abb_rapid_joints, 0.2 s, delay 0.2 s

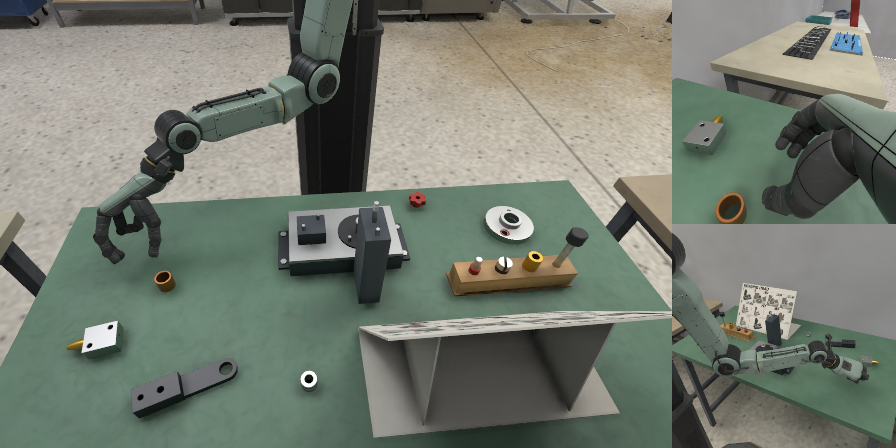R joints 58 10 86 3 -49 42, 452 -503 63, 52 0 -85, 0 -100 0, 51, tips 19 21 149, 31 91 150, 8 92 150, -13 48 80. Torso joints 785. Base. Camera 993 -177 677, -67 12 -73, 15 99 2
MoveAbsJ [58.2,9.5,85.9,2.8,-48.6,41.5], vmax, fine, tool0;
g_MoveTo 51.3;
Set_thumb [19.4,21.0,148.9];
Set_index [30.8,91.3,149.9];
Set_middle [8.0,91.5,149.9];
Set_ring [-13.3,48.3,79.9];
Set_torso [785.0];
Set_base [0.0,0.0,0.0];

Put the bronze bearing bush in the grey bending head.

MoveAbsJ [54.7,6.2,89.6,-0.6,-48.9,46.1], vmax, fine, tool0;
g_MoveTo 52.2;
Set_thumb [19.2,20.9,148.9];
Set_index [30.9,91.5,149.9];
Set_middle [8.7,91.8,150.0];
Set_ring [-13.3,48.3,80.6];
